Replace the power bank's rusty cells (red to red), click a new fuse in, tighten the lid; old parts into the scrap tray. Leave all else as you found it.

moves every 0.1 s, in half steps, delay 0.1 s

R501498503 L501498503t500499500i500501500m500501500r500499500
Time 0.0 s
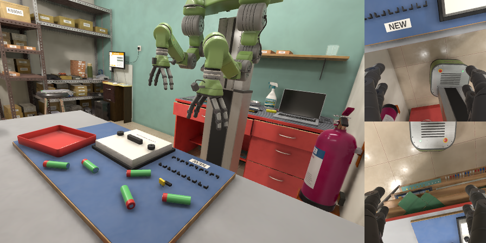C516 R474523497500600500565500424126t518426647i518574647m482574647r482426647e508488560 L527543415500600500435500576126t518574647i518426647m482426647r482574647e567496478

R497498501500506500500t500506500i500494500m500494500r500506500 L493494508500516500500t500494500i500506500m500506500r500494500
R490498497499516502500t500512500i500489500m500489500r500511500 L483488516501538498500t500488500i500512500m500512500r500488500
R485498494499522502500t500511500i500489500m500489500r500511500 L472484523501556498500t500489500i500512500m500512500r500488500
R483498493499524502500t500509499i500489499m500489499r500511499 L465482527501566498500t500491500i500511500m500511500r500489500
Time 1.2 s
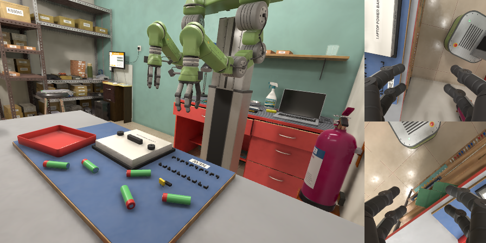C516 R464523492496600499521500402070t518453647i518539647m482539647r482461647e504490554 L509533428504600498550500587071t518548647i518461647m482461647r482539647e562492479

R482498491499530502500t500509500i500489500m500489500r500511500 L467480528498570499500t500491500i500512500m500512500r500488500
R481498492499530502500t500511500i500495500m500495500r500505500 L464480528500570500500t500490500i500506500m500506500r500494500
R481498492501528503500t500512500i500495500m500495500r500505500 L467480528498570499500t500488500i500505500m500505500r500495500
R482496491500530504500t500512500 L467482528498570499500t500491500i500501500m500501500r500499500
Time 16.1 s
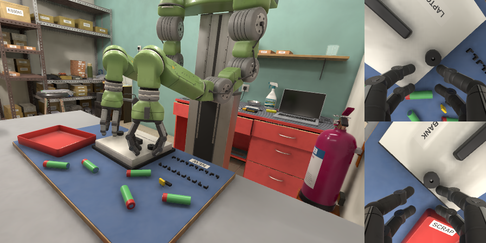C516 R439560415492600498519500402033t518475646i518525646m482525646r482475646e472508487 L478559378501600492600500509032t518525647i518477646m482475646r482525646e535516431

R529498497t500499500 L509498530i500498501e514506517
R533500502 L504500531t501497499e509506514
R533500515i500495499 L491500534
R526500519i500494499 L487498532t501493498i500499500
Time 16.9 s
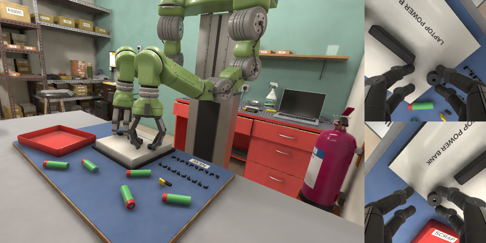C516 R447559416491600498519500402033t518475646i518524646m482525646r482475646e475509490 L478559388500600491600500508032t519523646i518475647m482475646r482525646e538517436

R484498483 L516500483t499503501
hold
hold
hold
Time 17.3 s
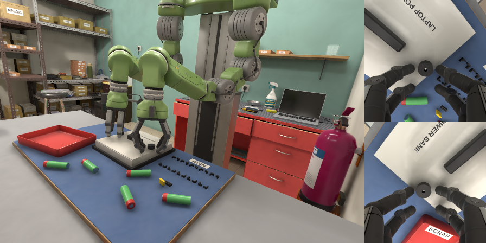C516 R444560412492600499519500402033t518475646i518524646m482525646r482475646e473508486 L481560384500600492600500509034t518525646i518475647m482475646r482525646e540517436

R501498503
R496500503 L498498495
R477500513 L486498476
R463500523 L475498462
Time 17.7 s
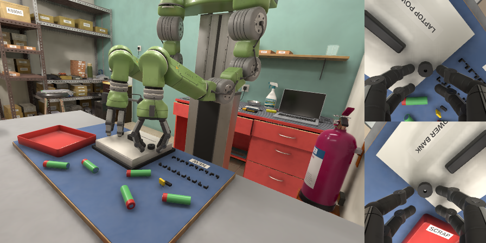C516 R444559412492600498519500402034t518475646i518525646m482525646r482475646e473508486 L481559384500600491600500509034t518525647i518475647m482475646r482525646e539517435

R479498523 L478498481
R506498514 L490498510
R524498506 L504498527
R531498501 L509498530
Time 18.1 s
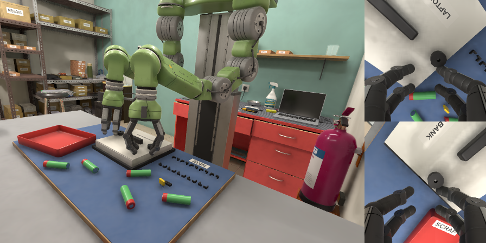C516 R439559416492600498519500402035t518475646i518526647m482525646r482475646e473509488 L477559380501600491600500509035t518525647i518475647m482475646r482525646e535515432

R535500510 L499500536
R531500514i500494499 L492498536t502495499
R531500480i500492499 L524498536t502492498
R530500444i500491498 L559498530t502491498
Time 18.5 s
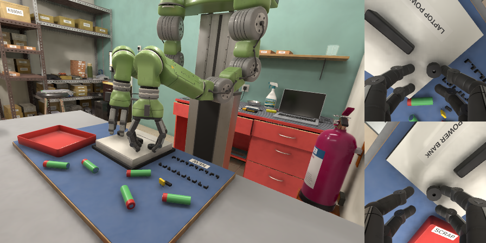C516 R445559416491600498518500402040t518475646i518531647m482525646r482475646e475509490 L478559384501600491600500508040t517531648i518475647m482475646r482525646e537516435

R512498448i500497499 L550500509t500497499
R491498479i500501500 L519500485t500501500
R477500501 L497500476t499502501
R471500507t500501500 L494500474
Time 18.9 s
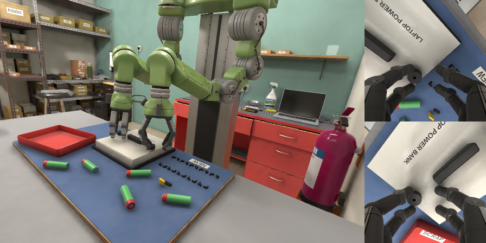C516 R448559408492600499519500402033t519474647i518523646m482525646r482475646e474508483 L485559388500600491600501508033t519523646i518474647m482475646r482525646e544517439

R468498496 L504500471
R471500491t499504500 L510500469i500506499
R470498522 L478500470i500508499
R470498559t500506499e503502549 L442500473i500510499
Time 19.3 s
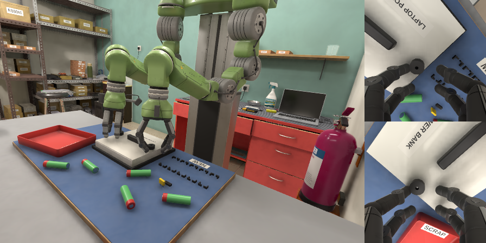C516 R442559408492600499519500402037t519471647i518525646m482525646r482475646e472508481 L485559382500600492600500508040t518525647i518469647m482475646r482525646e541517436

R489498553t500501499e509500543 L451496494i500504499e461494479
R512498525t500499500 L483496518i500499500e490506501
R526498503 L505498528i500498500
R534498496 L511498531
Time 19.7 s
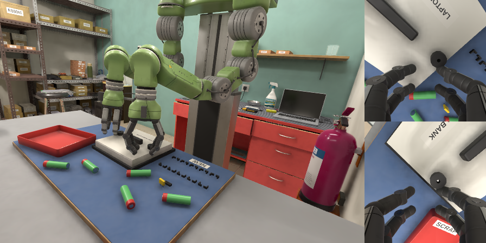C516 R439559416492600498519499402034t518476646i518526647m482525646r482475646e473508489 L477559379501600492600500509032t518525647i518477646m482475646r482525646e535516432

R535500507 L498500533
R531500514i500494499 L492500536t502495498
R533500481i500492499 L523498537t502492498
R530502444i500490499 L558498531t501491498
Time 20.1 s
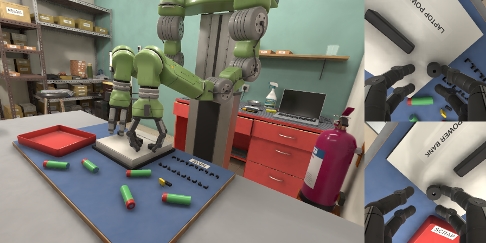C516 R445559416491600498518500402040t518475647i518531647m482525646r482475646e475509490 L478559384501600491600500508040t518532648i518475646m482475646r482525646e537516435

R511500449i500497500 L551500507t500497500
R491498479i500501500 L520502484t499501500
R477498501 L498500474
R471498507 L494498474t500502500
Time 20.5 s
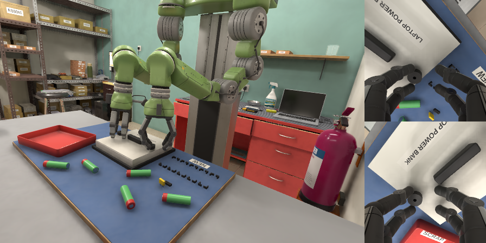C516 R448559408492600499519500402033t518474647i518523647m482525646r482475646e474508483 L486559388500600491600501508032t519523646i518475646m482475646r482525646e544518439

R469498495 L504500471
R472500489t500503499 L509502471i500505499
R470498522 L478502470i500508499
R472498560t500505498 L442500473i500509499
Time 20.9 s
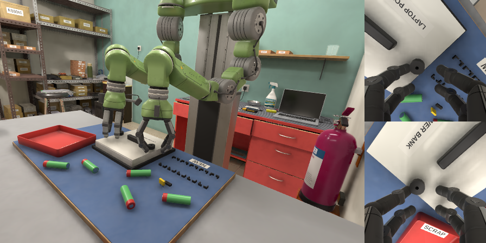C516 R442559408492600498519500402037t518472647i518525647m482525646r482475646e472508481 L485559382500600492600500508040t519525646i518469647m482475646r482525646e541517436

R489498553t500501500 L451496494i500504499
R510498524 L483496518i500499500
R526498503 L505498528
R534500496 L511498531t500499500
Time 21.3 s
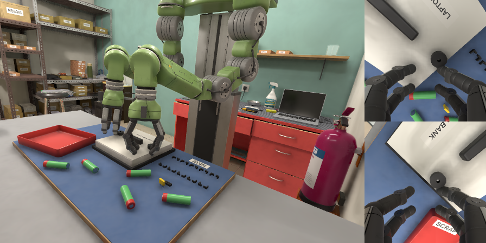C516 R439559416492600498519500402034t519476646i518526647m482525646r482475646e473509489 L477559380501600491600500509033t518526646i518477646m482475646r482525646e535515432

R535500507i500496499 L498498533t501496500
R528500520i500494499e511498517 L485498535t501494499
R524500515i500492498e508494511 L489500533t501492499e498506508
R517500498i500490498 L501498523t501490498
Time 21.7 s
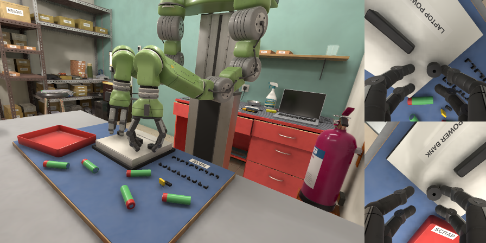C516 R446559417491600498518500402040t519475647i518531648m482525646r482475646e475509491 L477559385501600491600500508040t518531648i518475646m482475646r482525646e537515435

R495502479i500491498 L518500496t500491498
R475500466i500498500 L531500471t500498500
R478498474 L525502475t499502500
Ri500501501 Lt499503501
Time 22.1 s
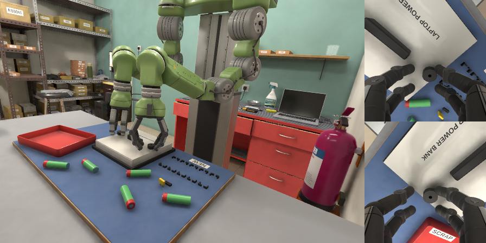C516 R446559415492600498519500402031t519475647i518523646m482525646r482475646e474508487 L479559386500600491600500508031t519522646i518475646m482475646r482525646e539517436

Ri500502500
L500496504
Ri500501500
hold
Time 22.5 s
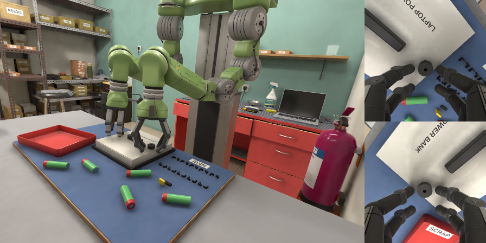C516 R444559412492600498519500402033t519475647i518524646m482525646r482475646e473508486 L481559384500600491600500509034t518525647i518475646m482475646r482525646e539517435

R487500507 L495500488
R465500518 L480498469
R468500521 L475498471
R495500518 L483498498
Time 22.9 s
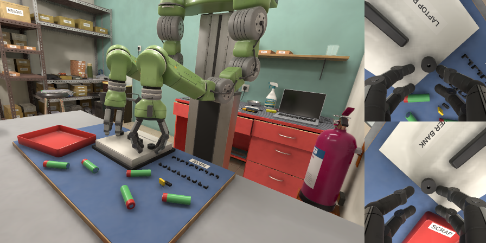C516 R441559414492600498519500402034t519475647i518525647m482525646r482475646e473508487 L479559381500600492600500509034t518525647i518475646m482475646r482525646e537516433

R518498509 L496498520
R529498502 L509498530
R534498505 L504498534t502499499
R532500517i500496499 L492500536t502497499
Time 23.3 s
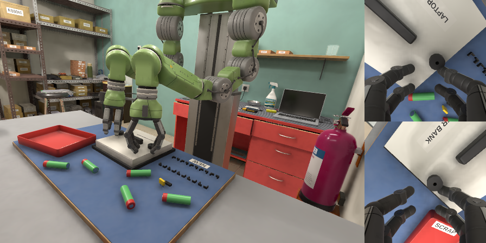C516 R440559415491600498518500402036t519475647i518528647m482525646r482475646e473509488 L477559381501600491600500509036t517527647i518475646m482475646r482525646e536516433

R531500501i500494499 L505498537t502494498
R533500456i500491498 L545498535t501491498
R522500442i500494499 L559500521
R501498464i500499500 L535500494t500500501
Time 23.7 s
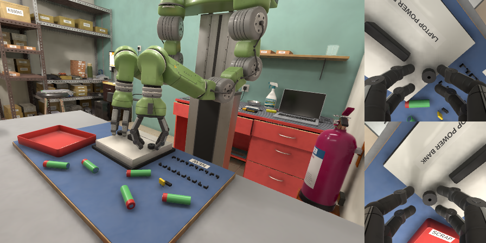C516 R448559413491600498518500402034t519475647i518525647m482525646r482475646e475509487 L482559389500600491600500508034t519525646i518475646m482475646r482525646e541517438

R483500493 L508500477
R473500508i500502501 L493500476
R469498504t499500500 L497498471i500502500
R468498487i500501500 L512500470i500505499
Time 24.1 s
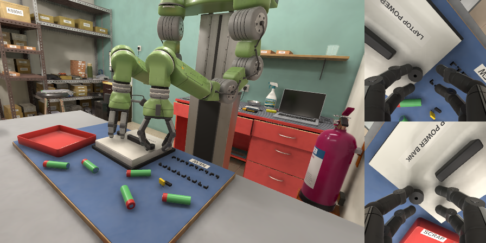C516 R447559409492600499518500402034t519474647i518524647m482525646r482475646e473508483 L485559386500600492600501508038t519525647i518471647m482475646r482525646e543517438

R470498502t499503499 L496502469i500507499
R468498546t499506499e499498536 L455502469i500510498e455496466
R480498562 L441496484i500508499
R502498538t500501500 L467494510i500501500
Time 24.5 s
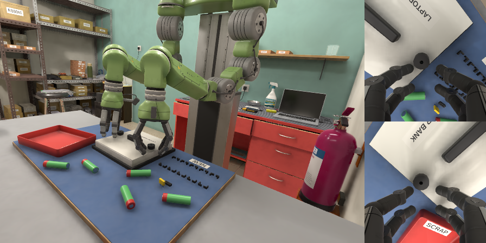C516 R440559412492600498519500402034t518475647i518525647m482525646r482475646e472508485 L481559379501600492600500509034t519525647i518475646m482475646r482525646e538516433

R519498510t501499500 L497496526
R530500498 L510498528t500500499
R535500503 L504500531t501498499i500498500
R533500515i500495499 L490500535
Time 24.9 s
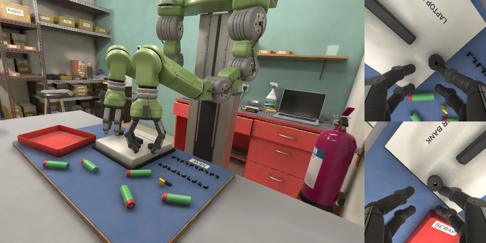C516 R441559415491600498518500402038t519475647i518529647m482525646r482475646e473508489 L478559381501600491600500508036t518529648i518476646m482475646r482525646e536516433

R531500501i500493499 L506498535t501493498
R533502456i500491498 L547498535t501491498
R522500442 L559498521
R501498464i500499500 L534500496t500500501
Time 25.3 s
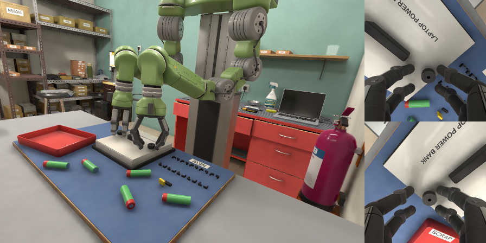C516 R448559413491600498519500402034t519475647i518525646m482525646r482475646e475509487 L482559389500600491600500508033t519524646i518475646m482475646r482525646e541517438

R483498493i500502501 L505500478t500502501
R473498508 L491500475
R469498504t499500500 L497500471i500502500
R468500487 L512502470i500505500
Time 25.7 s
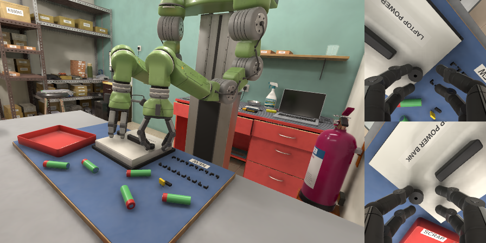C516 R447559409492600499518500402035t520474647i518524647m482525646r482475646e473508483 L485559386500600492600501508038t519525647i518471647m482475646r482525646e542517438

R470498502t498504500 L496500469i500507499
R469498545t499506499 L456500467i500510499
R481498560 L443498483
R501498539t500500499 L468496508i500501500
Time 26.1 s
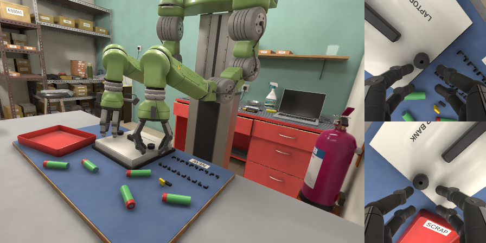C516 R440559410492600498519500402034t518474647i518525647m482525646r482475646e472508484 L483559380501600492600500509036t519525647i518473647m482475646r482525646e538516433

R518498512t500499500 L495496527i500498500
R530500498 L509498530
R536500501 L505498532
R533500515i500495498e510498515 L491498534t501495499
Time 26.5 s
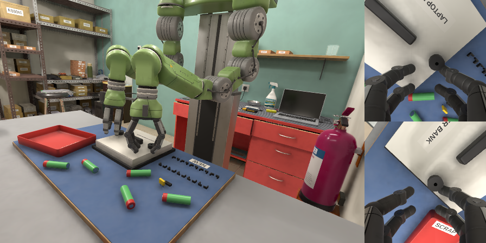C516 R440559416491600498518499402037t518475646i518528648m482525646r482475646e473509489 L477559381501600491600500508037t518529648i518476646m482475646r482525646e537516433

R526500519i500493498e510494515 L486500534t501493498e496506507
R521500507i500491498 L494498528t500491498
R507502488i500490498 L510498510t500491498
R482498470i500496499 L527498480t500496499
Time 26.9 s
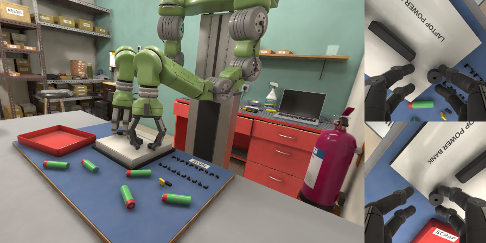C516 R447559418491600498519500402035t518475647i518526646m482525646r482475646e476509491 L477559388500600491600500508035t519526647i518475647m482475646r482525646e537517436

R476498469i500501500 L530502470t500501500
R484498483i500502501 L517500482t500503501
Ri500502501
hold
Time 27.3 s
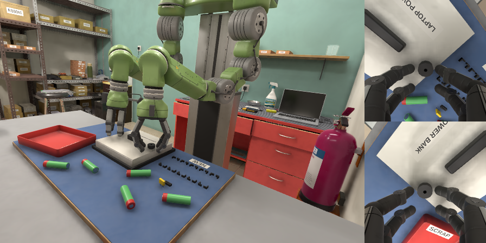C516 R444559412492600499519500402033t518475647i518524646m482525646r482475646e473508486 L481559384500600492600500509033t519523646i518475647m482475646r482525646e539517435

hold
hold
R477500513 L486500479
R459500521 L473500462
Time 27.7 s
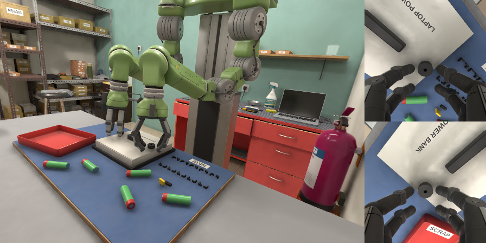C516 R444559412492600498519500402034t518475647i518525647m482525646r482475646e473508486 L481559384500600491600500509034t519525647i518475647m482475646r482525646e539517436

R477500522 L476500480
R506498514 L488500509
R524496506 L504498527
R532498499 L510496533
